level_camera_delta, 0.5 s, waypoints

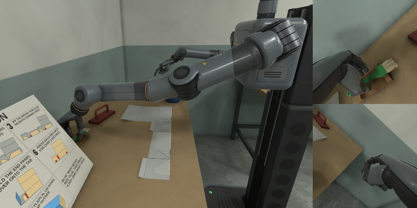R 48 308 1361, -18 98 0, -98 -18 0, 0, tips 35 77 94, 30 110 121, 6 40 65, -13 37 59. L -347 404 673, 1 100 0, 98 -1 -21, 28, tips 17 -25 123, 26 -69 124, 6 -69 124, -13 -40 66. Base. Camera 440, 0 37 93, 100 1 0

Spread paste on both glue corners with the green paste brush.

R500500500t501500501i500500500m500500500r500500500 L500525500500500501501t500500500i500500500m500500501r500500500 B500500500
